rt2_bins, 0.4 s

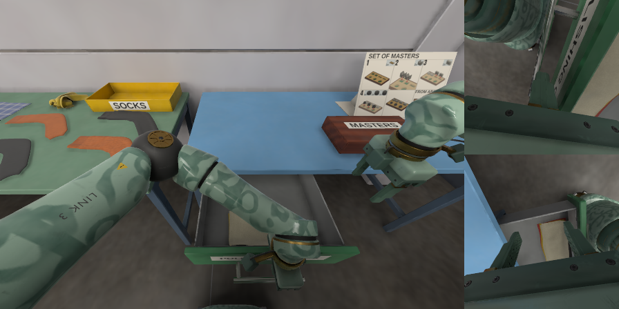R 426 -349 908, -1 0 -100, -100 -1 1, 70. L 269 -118 732, -12 -1 -99, 99 2 -12, 0. Base. Head 0 46. Camera 203 0 1249, 70 0 -72, 0 -100 0

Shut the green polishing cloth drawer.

0 128 128 128 128 128 128 92 150 129 129 130 114 128 255 128 128 128 128 128
